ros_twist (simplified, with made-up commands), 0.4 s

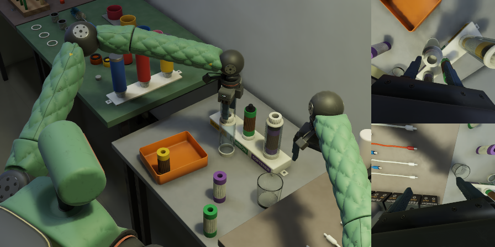R 591 -453 233, 0 0 -100, 0 100 0, 110. L 797 -42 105, 0 0 -100, 98 18 0, 57. Camera -467 -785 1292, 61 45 -65, 58 -81 -2

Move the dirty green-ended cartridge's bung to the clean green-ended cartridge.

right_twist: {linear: {x: 0.000, y: -0.001, z: 0.000}, angular: {x: 0.00, y: 0.00, z: 0.00}}
right_gripper: {position: 0.110}
left_twist: {linear: {x: 0.132, y: -0.071, z: 0.041}, angular: {x: 0.00, y: 0.00, z: 0.00}}
left_gripper: {position: 0.032}
